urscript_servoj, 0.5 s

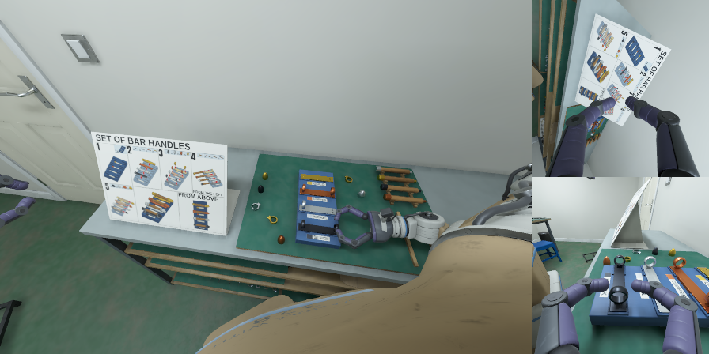R joints 21 77 -109 91 56 44 149, 244 -338 882, 55 81 -21, 82 -57 -1, 29, tips 0 -23 130, 0 22 131. L joints 121 71 -108 119 -46 6 -46, 462 271 1130, 55 -51 -67, 77 0 64, 14, tips 0 16 146, 0 -15 147. Torso joints 545. Base. Head -26 49. Camera 87 -35 1411, 59 -29 -75, -44 -90 0
servoj([0.3673, 1.3431, -1.8940, 1.5826, 0.9795, 0.7647, 2.5927]) # right
rq_move(197) # right
set_thumb([0.000, -0.023, 0.130]) # right
set_index([0.000, 0.022, 0.131]) # right
servoj([2.1049, 1.2359, -1.8816, 2.0734, -0.8064, 0.1133, -0.8106]) # left
rq_move(227) # left
set_thumb([0.000, 0.016, 0.146]) # left
set_index([0.000, -0.015, 0.147]) # left
set_torso([0.545])
set_base([0.000, 0.000, 0.0000])
set_head([-0.4517, 0.8499])

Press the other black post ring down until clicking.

servoj([0.3748, 1.3570, -1.8962, 1.6092, 0.9662, 0.7556, 2.5756]) # right
rq_move(229) # right
set_thumb([0.000, -0.016, 0.130]) # right
set_index([0.000, 0.012, 0.131]) # right
set_base([0.000, 0.000, -0.0003])
